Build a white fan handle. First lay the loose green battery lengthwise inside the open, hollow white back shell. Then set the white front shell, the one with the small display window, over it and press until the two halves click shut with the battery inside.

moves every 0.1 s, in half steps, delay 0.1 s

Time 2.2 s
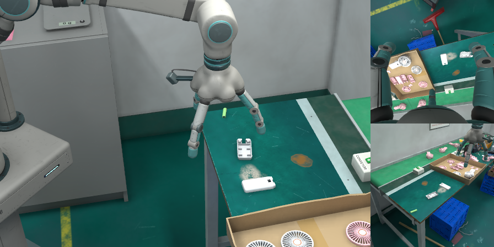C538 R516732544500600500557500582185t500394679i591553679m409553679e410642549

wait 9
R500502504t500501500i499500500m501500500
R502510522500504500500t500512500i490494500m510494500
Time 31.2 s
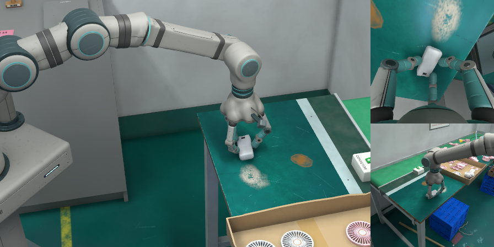C538 R536792601500600500400500506044t500461678i524514677m477517676e438684577

R497516499t500501500i501500500m499499500
Rt500498500i502502501m499500500
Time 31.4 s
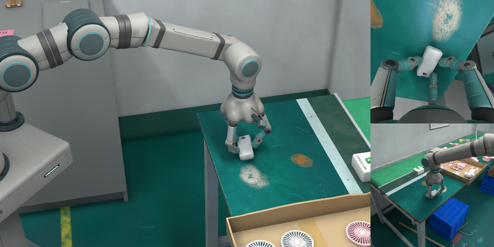C538 R536792601501600500400500506045t500461678i524514677m477517676e438684577

Rt500495501i504503501m497501501
Rt500494500i506503501m495502501
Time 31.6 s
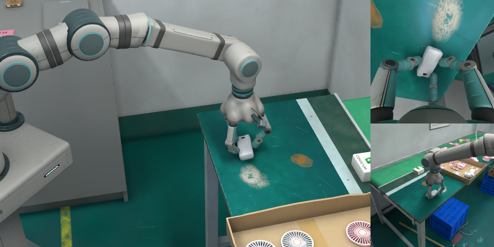C538 R536793601500600500400500506048t500459678i525516677m477519676e438685577

Rt500491500i516507501m484505502
Rt500496500i518508501m480505503
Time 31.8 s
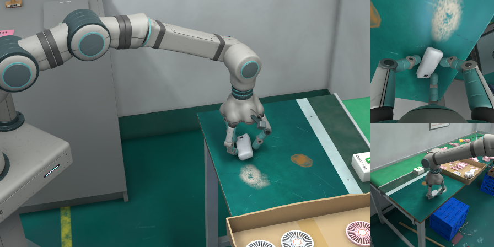C538 R535794601500600500400500506057t500454679i530519678m473520676e438685577

Rt500500501m481505503
R500494500t500503500i504502500m494502501
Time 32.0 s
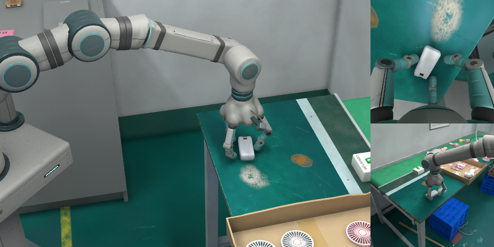C538 R536795600500600500400500506076t500452679i542524679m459523678e438685577

R500476500t500502500i498499500m501500500
R500456500
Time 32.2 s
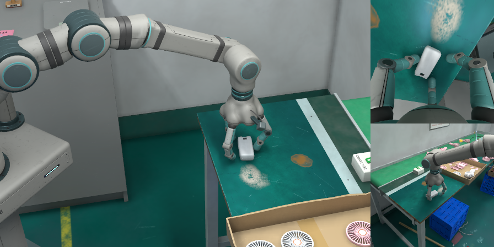C538 R535793600500600500400500506076t500454679i542524678m458524679e438684577

R500436500
R500426500m501499500
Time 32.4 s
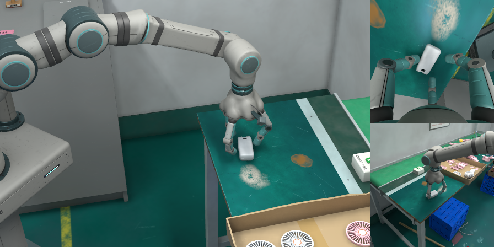C538 R536786600501600500400501506073t500454679i540523678m460523679e437681576

R500430500
R500440500
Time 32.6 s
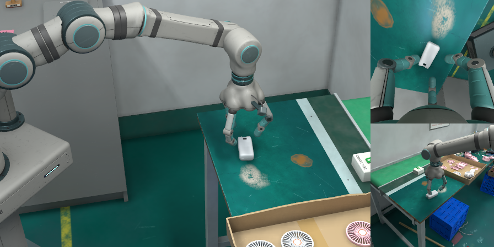C538 R536778601501600500400501506072t500454679i540523678m460523678e435677576

R500454500
R500468500
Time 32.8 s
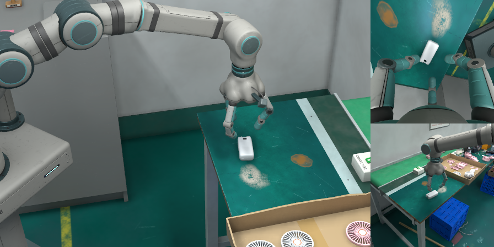C538 R536772601501600500400501506072t500454679i540523678m460523678e434675575

R500486500
R500494500
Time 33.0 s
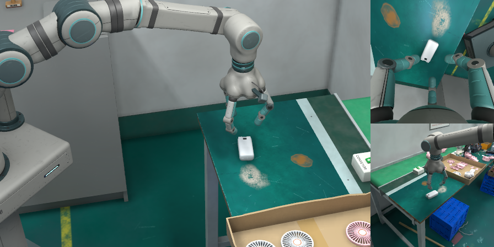C538 R536771601500600500400500506072t500454679i540523678m460523678e434675575

hold
hold
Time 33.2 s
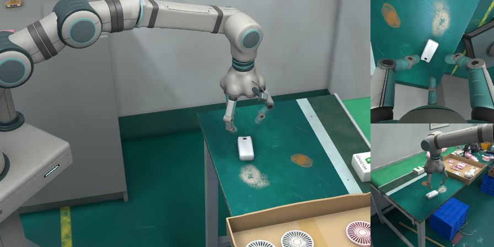C538 R536770601500600500400500506072t500454679i540523678m460523678e434675575

hold
hold
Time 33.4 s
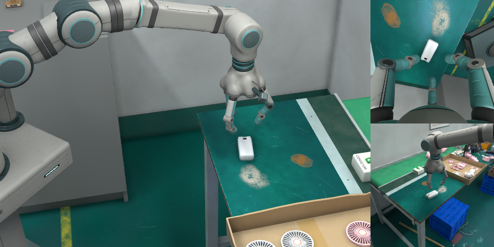C538 R536770601500600500400500506072t500454679i540523678m460523678e434675575

hold
hold
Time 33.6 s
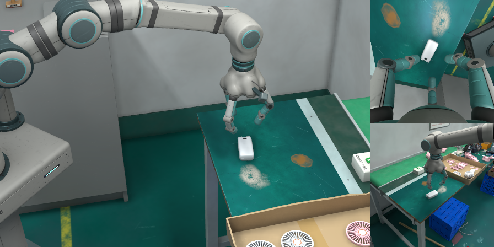C538 R536770601500600500400500506072t500454679i540523678m460523678e434675575

hold
hold
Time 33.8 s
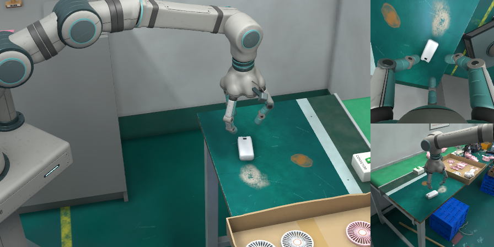C538 R536770601500600500400500506072t500454679i540523678m460523678e434675575

done
